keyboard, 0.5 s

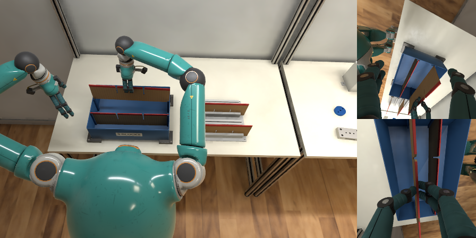R -182 959 729, -2 99 -11, -1 -11 -99, 0, tips 0 -7 144, 12 7 146, -12 7 146. L -420 890 612, 20 98 7, -34 0 94, 126, tips 0 75 145, 12 -74 147, -12 -74 147. Base. Camera 1150, 3 86 51, 100 -4 0

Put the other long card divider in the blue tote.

R> a2 f25 l1
